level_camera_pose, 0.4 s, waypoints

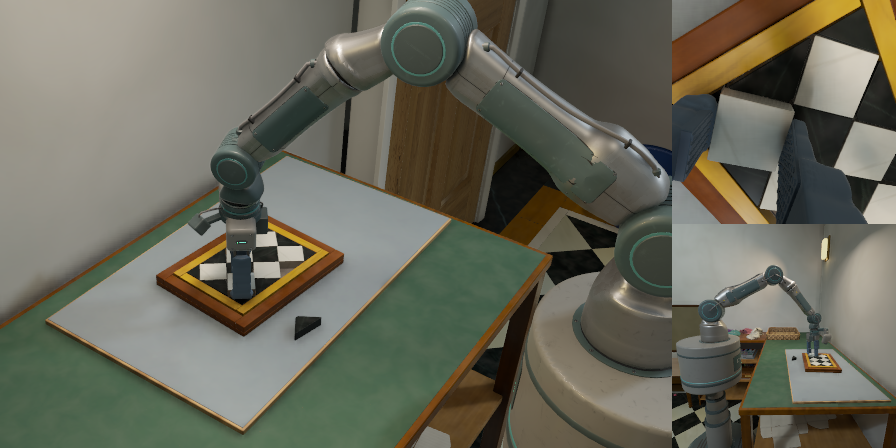R -108 916 1178, -1 99 12, -13 -12 98, 46. Base. Camera 972, 4 56 83, 100 -6 0
R473729545499599512487488598046 B500500500

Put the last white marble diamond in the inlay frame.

R473730545499599512487488598056
